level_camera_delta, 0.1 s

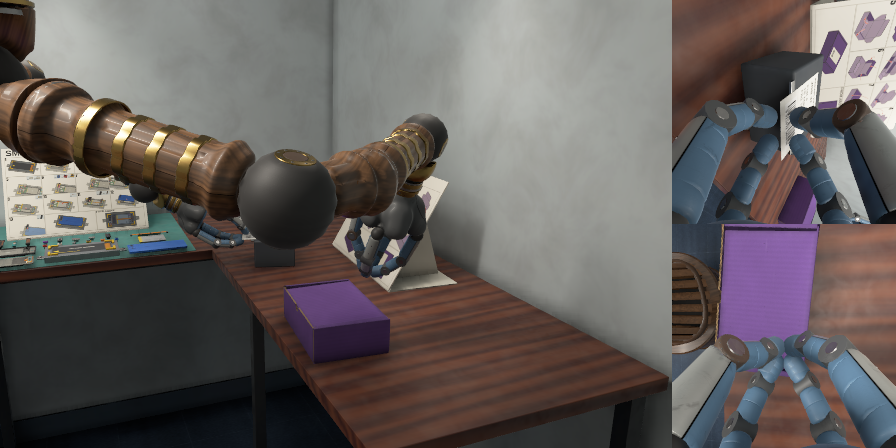R 69 373 1115, -27 90 33, 87 38 -32, 5, tips 0 -12 179, 13 0 180, 0 13 179, -13 0 180. L -261 457 1637, 88 47 9, 25 -63 74, 24, tips 0 22 179, 23 0 179, 0 -22 179, -22 0 179. Base. Camera 538, 0 25 97, 100 -1 0

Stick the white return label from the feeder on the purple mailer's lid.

R500500500500500500498t500500500i499500499m500499500r502500499 L504500500500500500492t500496500i495500500m500505500r505500500 B500500500
